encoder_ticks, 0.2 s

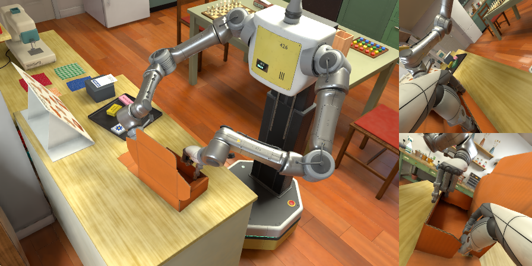R joints 51 39 -51 79 101 -52 -46, 690 -93 39, -3 27 -96, 26 93 25, 0, tips 19 44 122, 20 60 123, 7 49 67, -11 47 59. L joints 45 36 -49 103 81 -61 -47, 591 22 60, 15 -16 -98, 21 97 -12, 50, tips 11 -6 137, 16 -99 138, 7 -47 76, -11 -44 69. Torso joints 789. Camera 1231 710 1096, -52 -53 -67, -74 68 4
2629,2487,1470,2942,3202,1454,1530,0,19,44,122,20,60,123,7,49,67,-11,47,59,2564,2459,1488,3220,2974,1350,1514,50,11,-6,137,16,-99,138,7,-47,76,-11,-44,69,789

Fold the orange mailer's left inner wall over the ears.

2626,2472,1473,2907,3220,1438,1511,1,20,58,116,22,47,115,7,49,68,-11,46,60,2562,2459,1492,3214,2985,1351,1505,59,9,2,135,16,-104,137,7,-47,73,-11,-44,66,788
